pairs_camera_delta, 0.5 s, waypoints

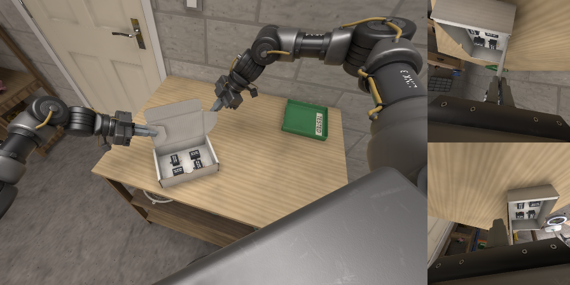R 0 -118 715, -52 54 66, 32 84 -43, 0. L -210 -36 667, 84 11 53, -27 -77 58, 5. Base. Head -24 53. Camera 664, 0 -61 -80

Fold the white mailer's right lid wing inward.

R: position x=+1 y=+10 z=-11 rotation rx=+0.0 ry=-0.1 rz=-0.1 grip=+1 | L: position x=+0 y=+3 z=+2 rotation rx=+0.2 ry=-0.6 rz=+0.4 grip=-5 | base forward=+0 left=+0 turn_left=+0.0
